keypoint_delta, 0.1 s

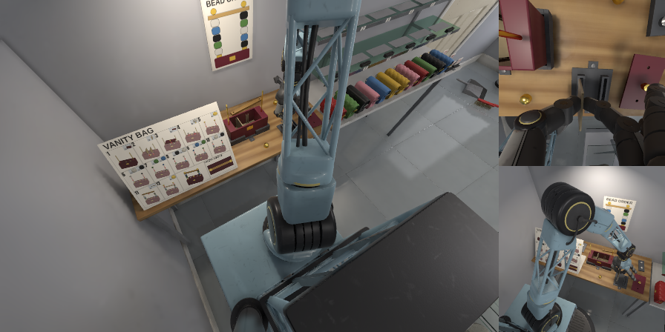R 172 692 682, 7 100 4, 87 -8 49, 0, tips 0 -12 175, 30 105 172, 0 9 177, -30 106 171. Camera 799, 0 86 51, 100 0 0

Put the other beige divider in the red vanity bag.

R484477498500500502500500502t500517492i500503498m500474486r500501499
